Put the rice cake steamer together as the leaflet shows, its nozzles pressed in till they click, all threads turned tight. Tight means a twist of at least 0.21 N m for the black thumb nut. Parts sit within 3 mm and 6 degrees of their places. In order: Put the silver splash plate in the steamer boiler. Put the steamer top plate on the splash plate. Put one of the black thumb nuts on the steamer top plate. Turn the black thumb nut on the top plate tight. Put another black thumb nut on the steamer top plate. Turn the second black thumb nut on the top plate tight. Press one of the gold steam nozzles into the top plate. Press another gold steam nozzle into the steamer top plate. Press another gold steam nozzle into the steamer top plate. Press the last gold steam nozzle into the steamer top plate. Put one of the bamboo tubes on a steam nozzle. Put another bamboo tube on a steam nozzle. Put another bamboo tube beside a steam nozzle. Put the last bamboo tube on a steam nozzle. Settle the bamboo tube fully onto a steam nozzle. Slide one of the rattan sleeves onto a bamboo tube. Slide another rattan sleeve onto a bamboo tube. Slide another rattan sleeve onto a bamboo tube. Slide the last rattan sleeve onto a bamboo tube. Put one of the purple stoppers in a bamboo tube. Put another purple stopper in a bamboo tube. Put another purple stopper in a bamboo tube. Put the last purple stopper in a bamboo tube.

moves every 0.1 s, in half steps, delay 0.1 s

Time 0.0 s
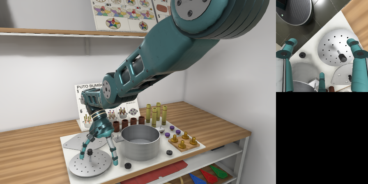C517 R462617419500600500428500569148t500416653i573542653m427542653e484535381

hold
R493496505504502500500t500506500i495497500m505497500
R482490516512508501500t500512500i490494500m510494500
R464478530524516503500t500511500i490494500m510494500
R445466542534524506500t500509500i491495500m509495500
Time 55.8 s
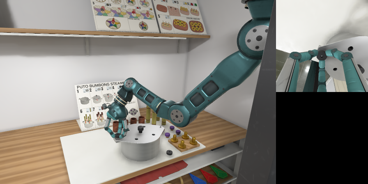C517 R475611447501600500597499524024t500479651i517510651m483510651e540567411

R500498500502606502500t500506498i491495496m508496496
R500498500502566500500t500502499i497498499m503498499
R500498500502514500500t500500499i501500500m499500500
R500500500502454500500t500499500
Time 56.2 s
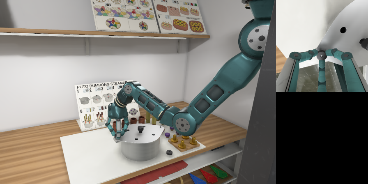C517 R475611447500600499593500464025t500478651i518510651m482510651e543572404

R500500500502408500500t500498500i501501500m499501500
R500500502500390500500t500499500
R500500502500384500500
R500500502500384500500i500500499
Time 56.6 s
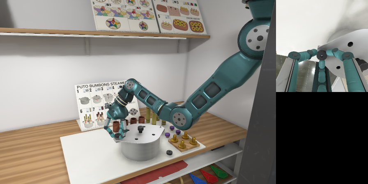C517 R475611447500600500595499530029t500476651i520511652m481511652e542569409

R500500502498386500500m498501500
R498498500498386500500i501500500
R500498500500394500500t500500501i500500501m500500501
R500498498500434500500t500501500i498499500m503498499
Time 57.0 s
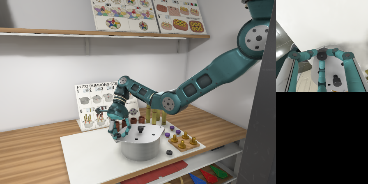C517 R475611447500600500539500592030t500476651i520512651m480512652e533558418

R500498498498486500500t500509497i488493495m514492494
R500500502500546500500t500517492i478488488m522487487
R500500502500592500500t500516493i478487487m522487487
R500498500500612500500t500513494i482490490m519489489
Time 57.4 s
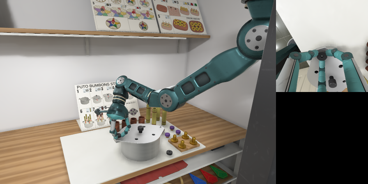C517 R475611447500600500544500590023t500480650i517510651m483510651e531555419

R500498500500616500500t500511495i484491491m517490490
R500498500500616500500t500510496i486492492m515491492
R502498500502616500500t500509496i487492493m514492492
R502498498502614500500m514492493
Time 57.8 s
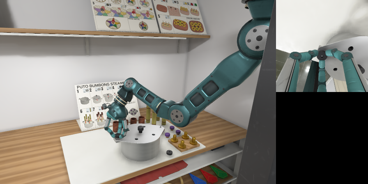C517 R475611447501600499597499524023t500480651i517510651m483510651e540567411

R500498498502606502500t500508496i488493494m513492493
R500498500500566502500t500508497i489493495m512493494
R500498500500524500500t500507497
hold
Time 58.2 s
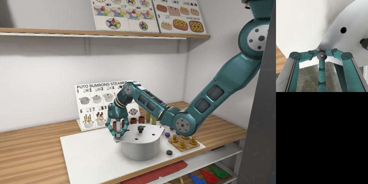C517 R475611447500600499593500463024t500479651i518510651m483510651e543572403

Ri490494494m511493494
Rt500505498i492496496m508495496
Rt500502500i497498499m503498499
R502498500500490500500t500499500i501500500m499500500
R502500500500450500500t500499500
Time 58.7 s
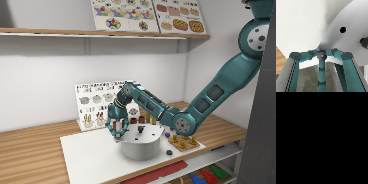C517 R475611447500600500593500464025t500479651i518511652m482510652e543572403

R502502500500408500500t500498500i501501500m499501500
R502500500500388500500
R500500500498386500500
R500500500498386500500t500500499
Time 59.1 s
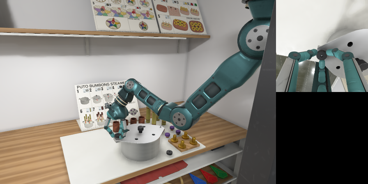C517 R476611447500600501595499530029t500476651i520511652m481511652e542569409

R500500502498386500500
R498500500500386500500
R498498500500392500500t500499502i499500501m500500501
R500498500498434500500t500501502
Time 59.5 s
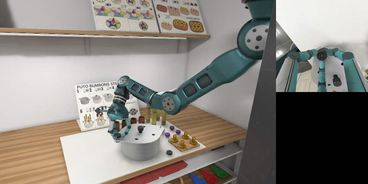C517 R475611447500600501540499592029t500476651i520512652m481511652e533558418

R500498500498486500500i501501501
R500500500500546500500t500506498i491495496m509495496
R502500500500592500500t500501500i499500500m501500500
R502500498500612500500
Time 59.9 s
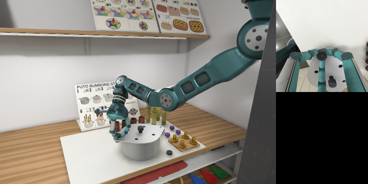C517 R475611447500600500544500590026t500478652i518510652m482510652e531555420

R500500498500616500500m499501501
R500500498502616500500
R500500500502616500500
R500500500502616502500t500501500
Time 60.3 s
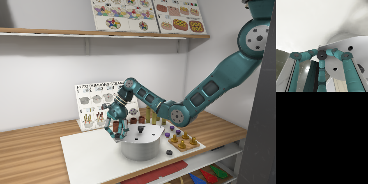C517 R475611447501600500597499524029t500477653i520511653m481511653e540567411

R500500500502606502500t500499500i502501500m498501500
R500500500502564502500t500496500i504502500m496502500
R500500500500514500500
R500500498500454498500
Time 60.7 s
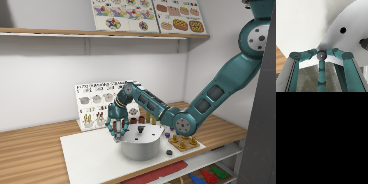C517 R475611447499600500593501464033t500475653i522512653m479512653e543572403

R500500500500408498500
R500500502500388500500
R500500502498384502500
R500500500498384500500
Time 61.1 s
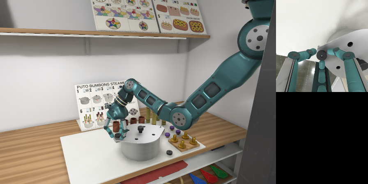C517 R475611447501600501595499530037t500473653i523513653m477513653e542569409

R500498500500386500500
R498498500498386500500
R498498500498392500500t500504500i497498500m504498500
R500498500498434500500t500504499i496497498m505497498
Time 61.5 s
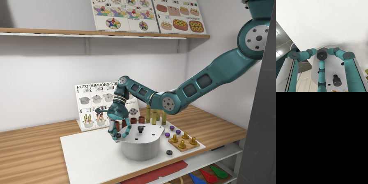C517 R475611447500600501539499592037t500473653i523513653m477513653e533558418

R500498500498486500500t500510496i487493494m513492494
R500500500500546500500t500502499i498499499m503499499
R502500500502594500500t500506498i492496497m508495497
R502498500500612500500t500510496i487493494m514492493
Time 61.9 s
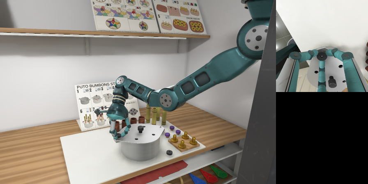C517 R475611447501600500544499590027t500478651i519511651m481511652e531555420

R500500500500616500500t500512495i486492493m515491492
R500500500500616500500t500510496i487493494m513493493
R500500498502616502500t500508497i489494495m511494495
R502500498502616502500t500507497i491494496m510494495
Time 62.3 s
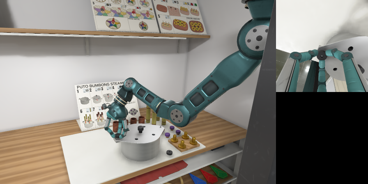C517 R475611447501600499597499524024t500479651i518510651m483510651e540567411

R500498500502608500500m509495496
R500498500502566500500t500506497i492495496m508495496
R500498500502524500500t500506498i493496497
R500500500500504500500t500505498m508495496
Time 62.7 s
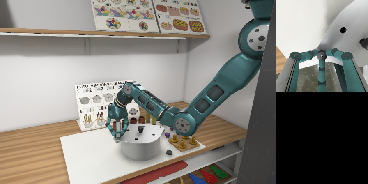C517 R475611447500600500593500463025t500479651i518510651m483510652e543572403

hold
Rt500504499i495497498m506497498
R500500500500498500500t500501499i498499499m502499499
R500500500500490500500t500499500i501500500m499500500
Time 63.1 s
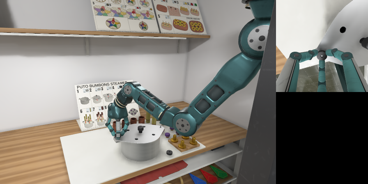C517 R475611447500600500593500463025t500479652i518511651m482510652e543572403

R502500500500450500500t500499500i501501500m499501500
R502500500500408498500t500498500i501501500m498501500
R500500500500390500500i502501500
R500500500498386500500i501501500
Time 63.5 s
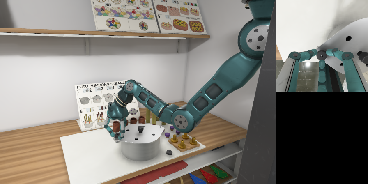C517 R475611446501600500600499509029t500476652i520511652m481511652e543570406

R500500502498384500500m499501500
R500500502500384500500t500499500i501501500m498501500
R498500502500386500500t500498501
R498498500498394500500t500501501i499500501m501499501
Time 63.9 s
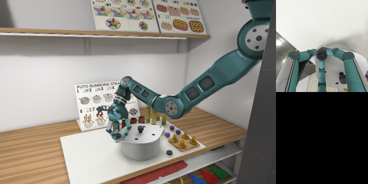C517 R476611447500600501558499582032t500476652i521512652m479512652e536561416

R500498498498434500500t500501500i498499500m503498499
R500498500498486500500t500508497i489494496m511493496
R500500502500546500500t500501500i499500500m501500500
R500500502500594500500t500506498i492495497m508496497
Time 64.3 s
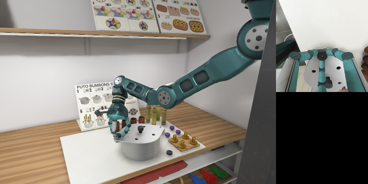C517 R475611447500600500528500596026t500478651i518511651m482510651e529553420

R502498500500612500500t500510496i488493494m514492493
R502500498500616500500m514492493
R500500498502616500500t500509496i490494495m510494494
R500498498502616500500t500507497i492495496m508495496
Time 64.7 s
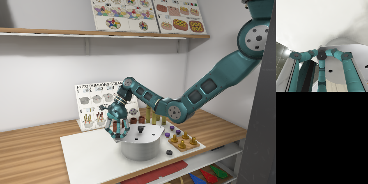C517 R475611447501600499590499544024t500479651i517510651m483510651e538564413

R500498498502614502500t500506498i493496497m508495496
R500498498502606502500t500504498i495497497m506496497
R500498500502566500500t500502499i498499499m502499499
R500498500502514500500t500500499i501500500m499500500
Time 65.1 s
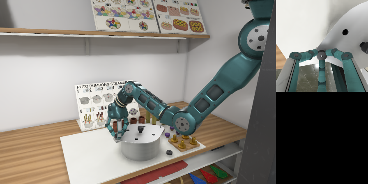C517 R475611447500600499594500467025t500478651i518510651m483510651e543571404

R500500500502454500500t500499500
R500500500500408498500t500498500i501501500m499501500
R502500502500388498500
R500500502500386500500m499501500
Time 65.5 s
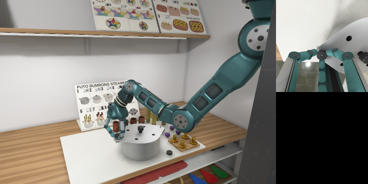C517 R475611446501600500600499509029t500476651i520511652m481511652e542570407

R500500500500386502500
R500498500498384502500
R498498502498384500500t500501500
R498498502500394500500t500500501i502501501m500500501
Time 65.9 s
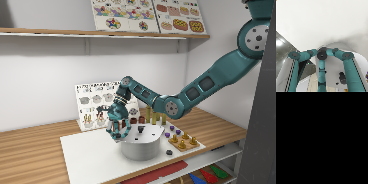C517 R475611447500600500557500582030t500476651i520512652m480511652e536562416

R500500498498436500500i499499500m501499500
R500500498498486500500t500506498i490494496m510494496
R500500502500546498500t500501500i499499500m501499500
R502500502502592500500t500507497i492495496m509495496
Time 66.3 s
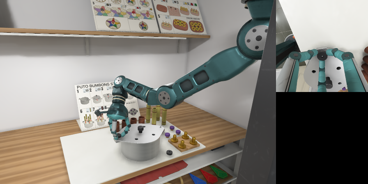C517 R475611447500600500527500596026t500478651i518511651m482511652e529553421

R502498500502612500500t500507497i490494495m511494494
R500498498500616500500t500508497m511494495
R500498498500616500500t500508497
R500498498502616502500t500508497
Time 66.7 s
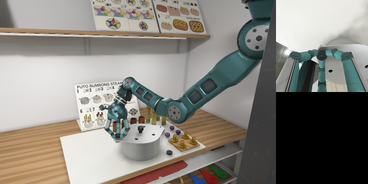C517 R475611447501600500590499544024t500479651i518510651m483510651e538565413

R500498498502616502500
R500498500502606500500i491495496
R500498500502566500500
R500498500502524500500t500507497i492495496m508495496
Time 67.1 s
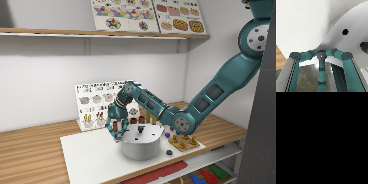C517 R475611447500600499594499467024t500479651i518510651m483510651e543571404

R500498500502504500500
Rt500506498i493495497
Rt500505499i494496498m506496498
Rt500502499i498499499m502499499
R500498500500490500500t500499500i501500500m499500500
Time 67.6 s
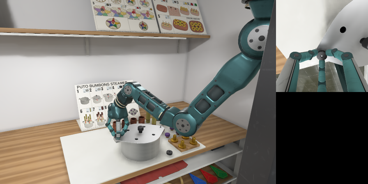C517 R475611447500600500593500463025t500479652i518510651m483510652e543572403

R500500500500450500500
R502500500500408498500t500498500i501501500m499501500
R502500502500390500500
R500500502498386500500
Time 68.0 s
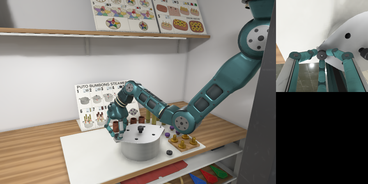C517 R476611446501600500600499498028t500476652i520511652m481511652e543570406

R498500502498384500500
R500500502500386500500i501500500m498501500
R500500500500386500500
R500498500498394500500t500501501i499500501m500500501
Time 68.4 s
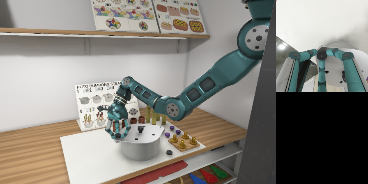C517 R475611447501600501566499575030t500476652i520512652m481511652e536561416

R498498500498434500500t500503499i496498498m505497498
R498498500498486500500t500510496i486492494m515492494
R500500500500546500500t500502499i498499499m502499499
R502500500502592500500t500506498i491495497m509495496
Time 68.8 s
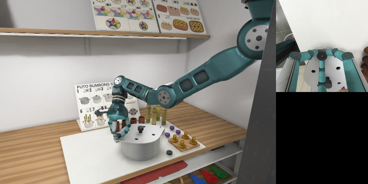C517 R475611447500600500523500597026t500479651i518511651m482510652e529553421

R502498498500612500500t500512496i486492493m516491492
R500500500500616502500t500512495m515491492
R500500500500616500500t500509496i487493494m512493494
R502498500502616500500t500506498i491495496m509495496
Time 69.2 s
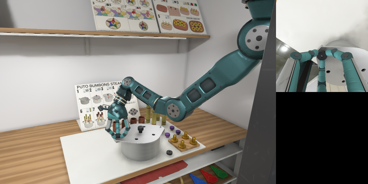C517 R475611447501600500584500554024t500480651i518510651m483510651e538565413

R502500498502614500500t500505498i493496497m507496497
R500500498502606502500t500503499i495497498m505497498
R500498500502566502500t500501499i498499499m502499499
R500500500500514500500t500500499i500500499m500500499
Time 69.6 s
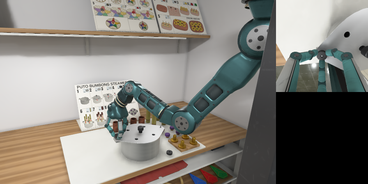C517 R475611447500600500596500473025t500479652i518510652m483510652e543571404

R500500500500454498500t500499500i501500500m499500500
R502500500500408498500t500498500i501501500m499501500
R502500500500388500500t500498500i502501500m498501500
R500500500500384500500
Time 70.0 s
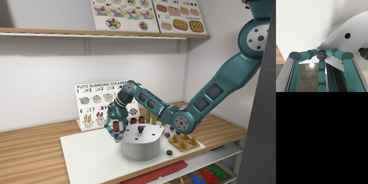C517 R475611447501600500600499498028t500477652i519511652m481511652e543570406

R500500500498386500500m498501500
R500500502498386500500t500499500i501501500m498501500
R498498502498386500500t500499501i502501501m498501501
R498498500498394500500t500501501i499500501m501499501
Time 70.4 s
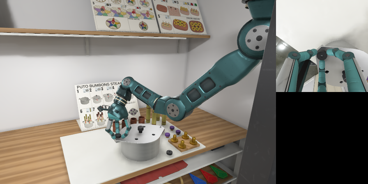C517 R476611447501600501566499575032t500475652i521512652m479512652e536561416

R498498498498434502500t500501500i498499500m502499500
R500498498500486502500t500508497i489493495m511494495
R502500502500546500500t500501499i498499499m502499499
R502500502500592498500t500507498i492495497m509495496
